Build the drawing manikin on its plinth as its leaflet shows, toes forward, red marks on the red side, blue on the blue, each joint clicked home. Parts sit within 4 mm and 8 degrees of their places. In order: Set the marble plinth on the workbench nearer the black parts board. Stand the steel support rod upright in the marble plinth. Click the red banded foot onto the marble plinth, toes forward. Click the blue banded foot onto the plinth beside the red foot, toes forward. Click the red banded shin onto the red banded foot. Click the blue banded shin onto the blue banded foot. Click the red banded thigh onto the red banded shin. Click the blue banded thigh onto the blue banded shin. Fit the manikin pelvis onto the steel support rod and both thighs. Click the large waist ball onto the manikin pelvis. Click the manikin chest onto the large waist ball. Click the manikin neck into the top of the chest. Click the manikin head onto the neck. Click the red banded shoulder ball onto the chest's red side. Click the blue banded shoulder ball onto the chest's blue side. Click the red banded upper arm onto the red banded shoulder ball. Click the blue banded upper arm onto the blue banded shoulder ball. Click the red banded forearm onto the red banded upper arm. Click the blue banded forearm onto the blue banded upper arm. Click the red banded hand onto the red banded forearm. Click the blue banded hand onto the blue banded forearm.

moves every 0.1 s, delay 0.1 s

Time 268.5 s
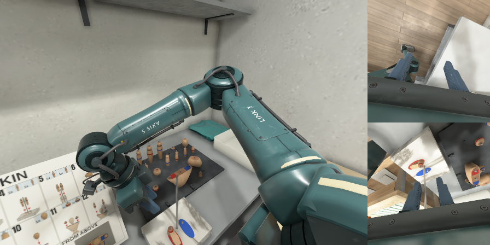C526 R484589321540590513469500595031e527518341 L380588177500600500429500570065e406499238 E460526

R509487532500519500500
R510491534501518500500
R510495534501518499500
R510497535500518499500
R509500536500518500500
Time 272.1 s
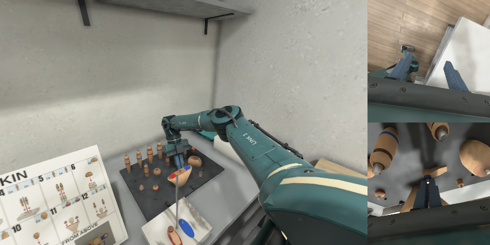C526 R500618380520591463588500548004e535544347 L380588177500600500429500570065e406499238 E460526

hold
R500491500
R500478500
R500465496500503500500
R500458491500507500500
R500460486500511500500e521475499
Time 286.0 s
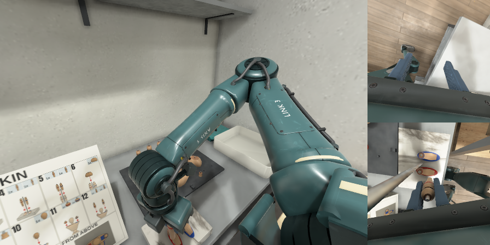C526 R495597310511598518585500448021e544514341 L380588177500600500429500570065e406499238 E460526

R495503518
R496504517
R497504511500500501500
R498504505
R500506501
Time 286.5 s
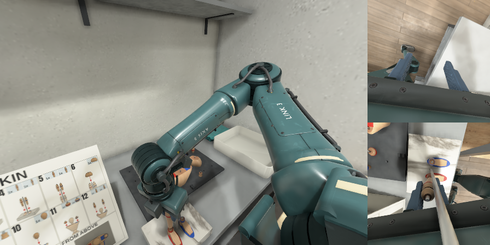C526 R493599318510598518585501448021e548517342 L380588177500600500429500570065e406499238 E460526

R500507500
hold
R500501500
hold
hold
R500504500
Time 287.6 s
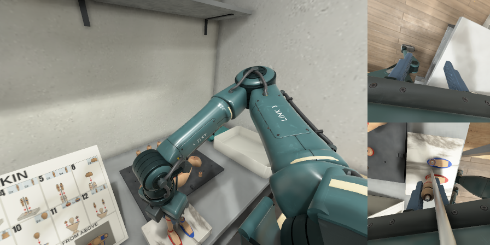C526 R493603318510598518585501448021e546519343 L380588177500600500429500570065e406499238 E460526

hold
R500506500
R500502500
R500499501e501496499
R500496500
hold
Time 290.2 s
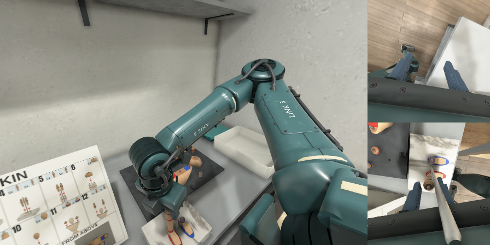C526 R492590316510598517586500449032e549511340 L380588177500600500429500570065e406499238 E460526

R497447496501494499500e509476486
R498446499502493499500e510476485
R498446501503491499500
R497447506503489498500
R495451512504488498500
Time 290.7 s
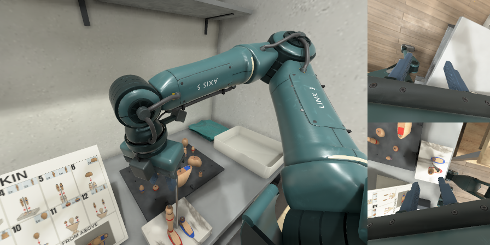C526 R491563315509597522591501459039e553501334 L380588177500600500429500570065e406499238 E460526

R490458521504487498500
R485467530504487499500
R480478541504488499500
R477489547504488499500e491503503
R475495551505488499500
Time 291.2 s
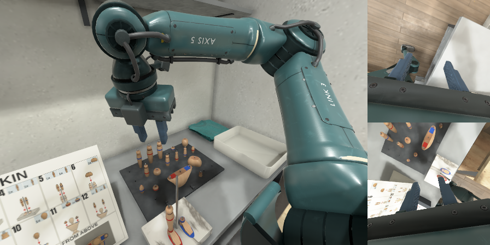C526 R483542331505595531599500484039e552499333 L380588177500600500429500570065e406499238 E460526

R475499551505489500500
R474501551504489501500
R474502551504489501500
R474501551505489500500
R474501551505489501500e481506504
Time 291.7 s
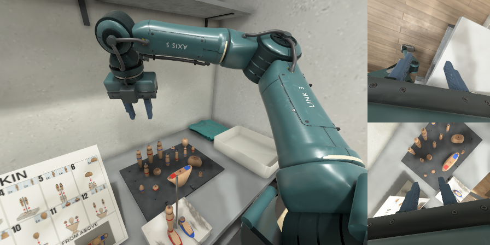C526 R471541355499593537600500503039e546502335 L380588177500600500429500570065e406498238 E460526

R474502551504489501500e480507503
R475505549504489501500e479510504
R476513547505488502500e481514506
R478522541505487502500
R482533533505486502500
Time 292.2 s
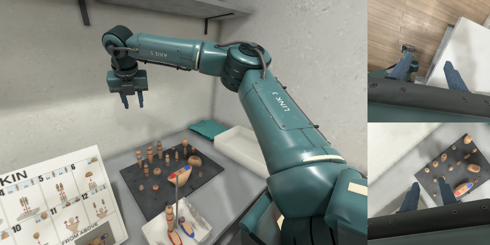C526 R457544384488590543597500526039e533509339 L380588177500600500429500570065e406499238 E460526

R487542524505486502500
R492549514505488502500
R495554505504488503500
R498556501503488503500
R499554500503489502500
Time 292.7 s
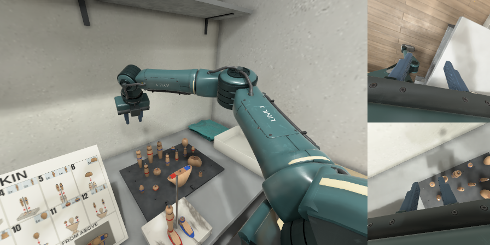C526 R452569393475585545587500549039e537523344 L380588177500600500429500570065e406499238 E460526

R499553499503490502500e509519505
R498547499503491503500
R499537499502493502500
R500526499501495501500
R500512500501497501500
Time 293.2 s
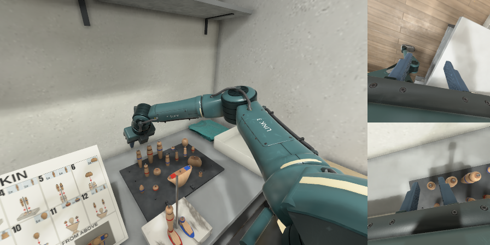C526 R451593393465582545579500562039e540531346 L380588177500600500429500570065e406499238 E460526

hold
R500500500
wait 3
R500499500
hold
hold
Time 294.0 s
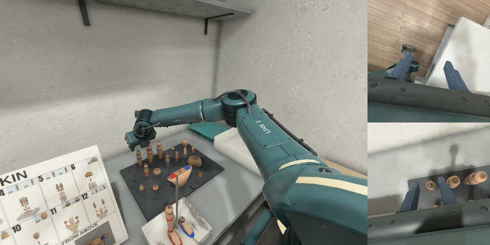C526 R451596393463582544577500564039e540533346 L380588177500600500429500570065e406499238 E460526

hold
R498508503
R496517505
R497525504
R499528502
R500527500
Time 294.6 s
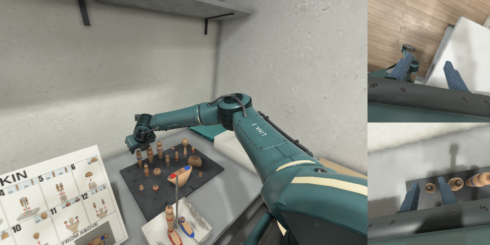C526 R450602395463582544577500564039e538536347 L380588177500600500429500570065e406499238 E460526

R501523500
R500514499
R500505499
hold
hold
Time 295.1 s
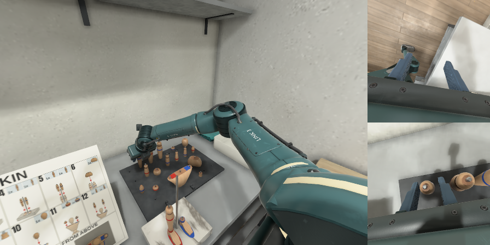C526 R450612395463582545577500564039e536541347 L380588177500600500429500570065e406499238 E460526

R500500500500500500461
hold
hold
hold
hold
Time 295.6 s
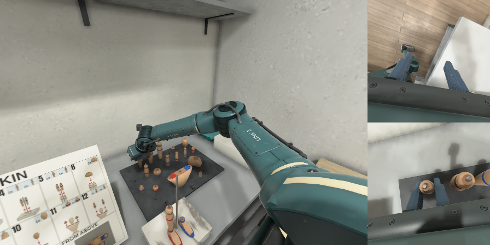C526 R450612395463582545577500564021e536541347 L380588177500600500429500570065e406499238 E460526

hold
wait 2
R500490500
R501481499500499500500
R502477497500497500500
R504479495500494500500e511487500
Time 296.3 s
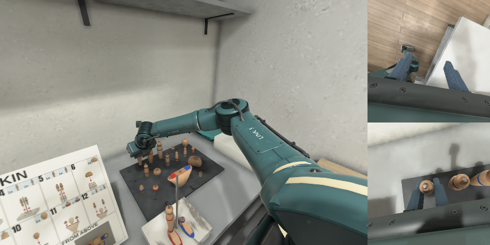C526 R450607394463582544576500565020e537539347 L380588177500600500429500570065e406499238 E460526

R507480490499489500500
R510480487499485500500
R512479484500483500500
R512478483500483500500
R513478482499482500500
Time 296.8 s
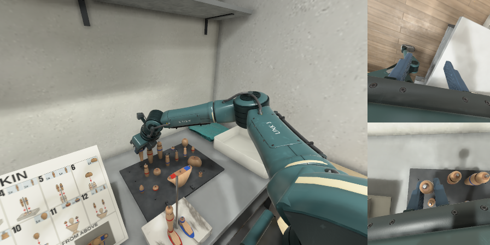C526 R455595388453582534558500581020e548534346 L380588177500600500429500570065e406499238 E460526

R513479482499481500500
R514480482500481500500
R515481481500482500500
R516484480499482500500
R516488479499481500500
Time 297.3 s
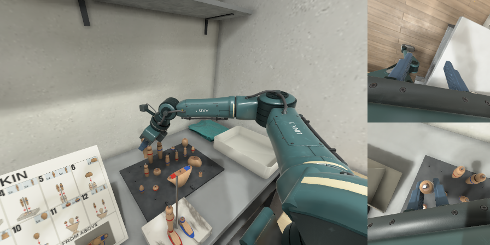C526 R463584377445582516527500596020e562533344 L380588177500600500429500570065e406499238 E460526

R517492478500481500500
R519494477500482500500
R520496477500482500500
R521498476499481500500
R521500475499481500500
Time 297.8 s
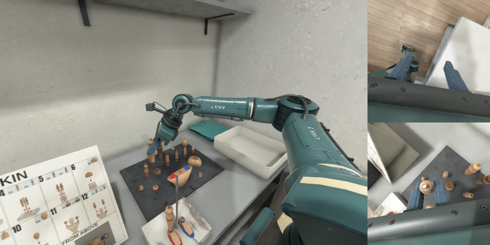C526 R473580365442582496492499600020e573536340 L380588177500600500429500570065e406499238 E460526

R521500475500481500500
R522501475500482500500
R522502475499482500500
R522504476499481499500e512500493
R521506477500481499500
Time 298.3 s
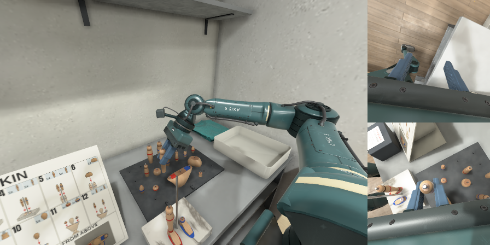C526 R485581351448582476458500591020e582539336 L380588177500600500429500570065e406499238 E460526

R521507477500482500500
R522508477499482500500
R522510477499482500500
R521512477500481500500
R520511479500482500500
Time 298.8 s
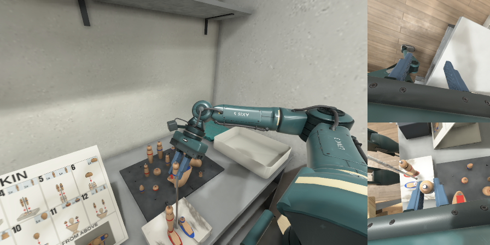C526 R497586338459582460430500571020e588540333 L380588177500600500429500570065e406499238 E460526

R519511481500484500500
R515512486500488500500
R510513490499492499500
R505516495499496499500
R501517498
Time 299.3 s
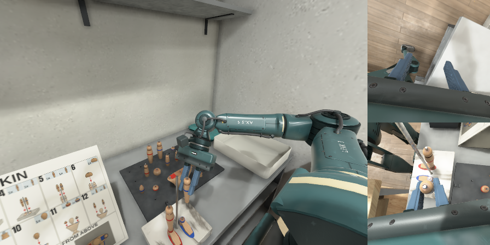C526 R504593330470582451415500553020e591542331 L380588177500600500429500570065e406499238 E460526

R500511500
R500504500501500500500
hold
hold
R496501494
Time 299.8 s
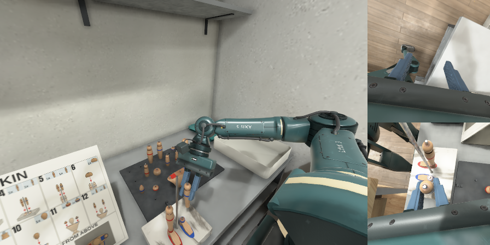C526 R505597330470582451415500552020e591543331 L380588177500600500429500570065e406499238 E460526

R493502487501500501500
R492503484
R492503486501500501500
R494504490
R498505495
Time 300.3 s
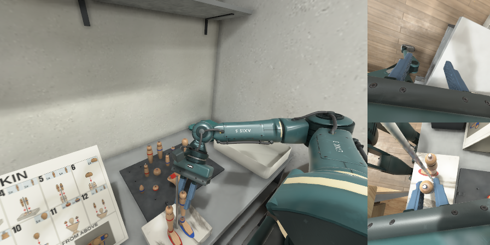C526 R501598323469583452415498552020e590543331 L380588177500600500429500570065e406499238 E460526

R500506499
R500506500
R500504500
hold
hold
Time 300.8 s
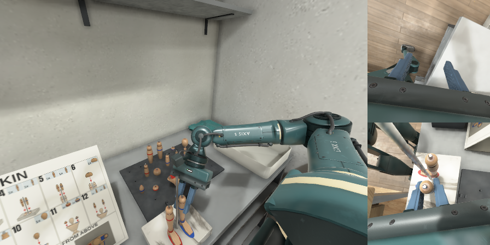C526 R500601322469582452415498552020e589543332 L380588177500600500429500570065e406499238 E460526

hold
R500504500
R500508500
R500510501
R500511501
R500511501
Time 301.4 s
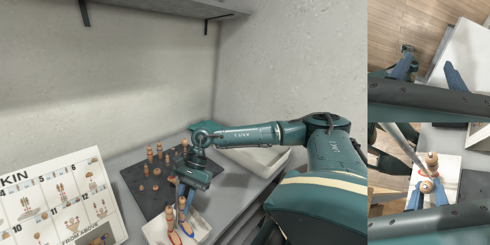C526 R500602323469582452415498552020e589544332 L380588177500600500429500570065e406499238 E460526

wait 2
R500506500
R500502500
R500499501
R500496501
hold
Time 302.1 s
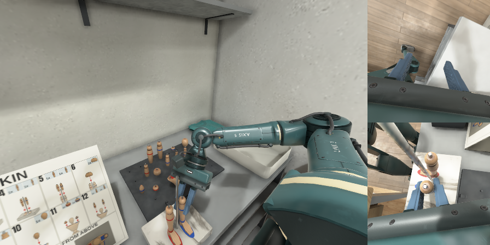C526 R500602322469582452414498552020e589544332 L380588177500600500429500570065e406499238 E460526

hold
R500495501
hold
R500495501500500500512
hold
hold
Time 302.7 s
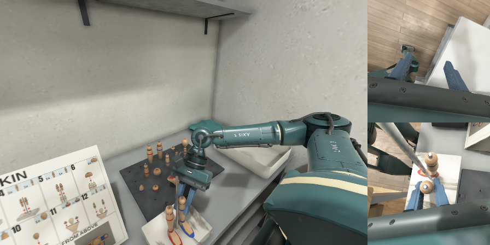C526 R500601323469582453414498552030e589544332 L380588177500600500429500570065e406499238 E460526

R501501500
R501502500500500499500
hold
R500501499
hold
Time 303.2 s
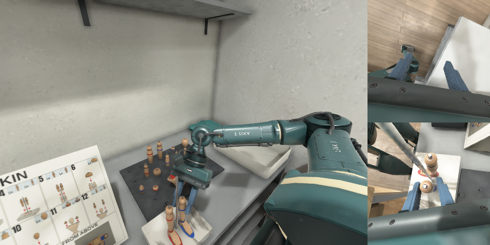C526 R500601323470583453415498552032e589544332 L380588177500600500429500570065e406499238 E460526

hold
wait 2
R505496508
R509493517500501500500
R509492523500503500500
R505492525500505500500
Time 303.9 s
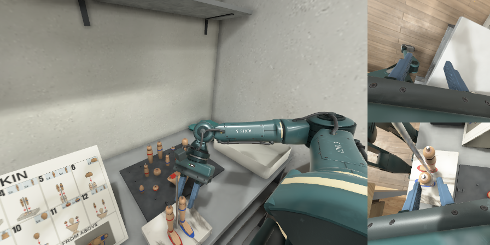C526 R503599327469583453415498553032e590543331 L380588177500600500429500570065e406499238 E460526

R497495523500510500500
R490498521500514500513
R486499521500516500500e496496503 Le500501500
R484499523500518500500
R483499524500518500500
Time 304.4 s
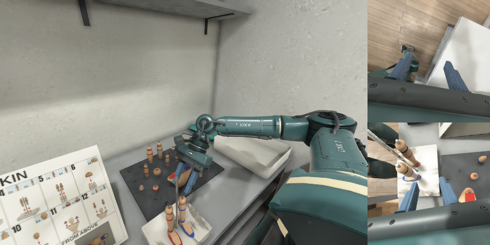C526 R498596341457582462432499573045e590542331 L380588177500600500429500570065e406499238 E460526

R484500524500518500500
R484500523500519500500
R483500524500519500500
R483499524501519500500
R484499524501519500500
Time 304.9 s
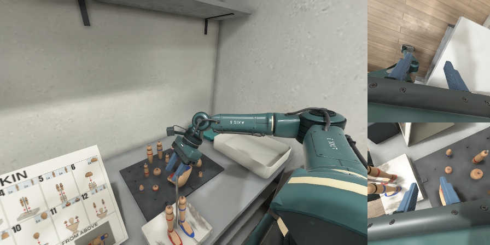C526 R490596353448582477459499591045e587542334 L380588177500600500429500570065e406499238 E460526

R485499524500518500500
R484499525500518500500
R484499524500518500500e488493506
R485499524500519500500e489493506
R485499524501519500500
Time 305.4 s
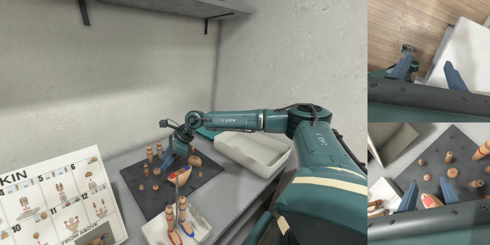C526 R482595366443582496492500600045e581540337 L380588177500600500429500570065e406498238 E460526

R486500524501519500500
R486500524500519500500
R486499525500519500500
R486499524500518500500
R486499524500519500500
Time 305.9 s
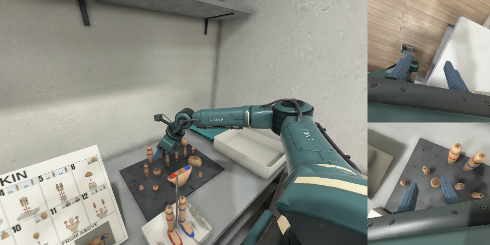C526 R474595380445582516528500596045e573538341 L380588177500600500429500570065e406499238 E460526

R486499524501519500500
R486499524501518500500
R487500524500518500500e474492506
R487500524500519500500e474494505
R487498523501518500500e474495504
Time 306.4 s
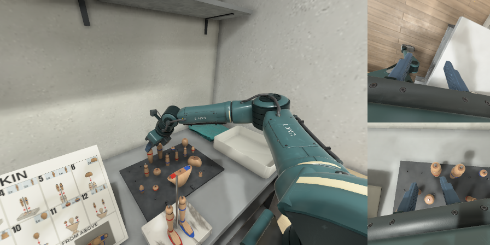C526 R467595393454582534559500581045e560535345 L380588177500600500429500570065e406499238 E460526

R489499520500517500500
R491499515500513500500
R494500510501509500500
R497500506
R500500502500501500500
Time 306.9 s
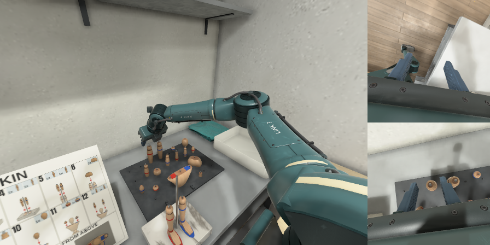C526 R462594402463582544577500564045e548534346 L380588177500600500429500570065e406499238 E460526

R500500500
hold
R500502500
R499510502
R497519504
R497526503
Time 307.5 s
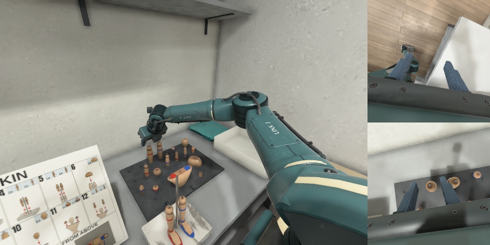C526 R461596402464582544577500564045e547535347 L380588177500600500429500570065e406499238 E460526

R499530501
R500529500
R500525500
R500515500
R500506500
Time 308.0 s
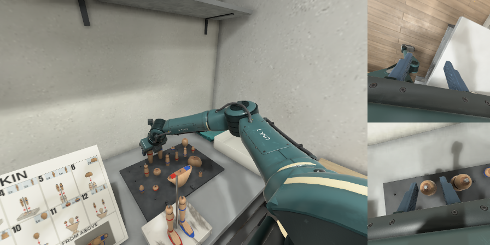C526 R461611403464582544577500564045e544541347 L380588177500600500429500570065e406499238 E460526

R500500500
hold
hold
R500500500500500500460
R500500500500500500460
R500500500500500500460
